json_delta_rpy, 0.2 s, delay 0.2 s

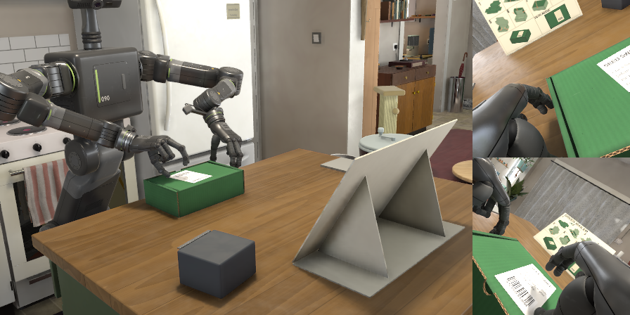R 447 -139 106, 53 21 -82, 76 31 57, 54, tips 14 12 124, 24 81 126, 6 82 126, -10 40 66, -21 39 59. L 487 42 67, 3 -21 -98, -98 16 -7, 74, tips 15 -3 125, 23 -92 125, 7 -91 125, -10 -41 66, -21 -39 59. Base. Camera 1352 -1159 521, -54 79 -28, 83 55 -4

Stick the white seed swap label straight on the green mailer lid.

{"right": {"position": {"x": 0.7, "y": 3.2, "z": 0.3}, "grip": 0.58}, "left": {"position": {"x": -0.2, "y": -0.3, "z": 0.1}, "grip": 0.76}}
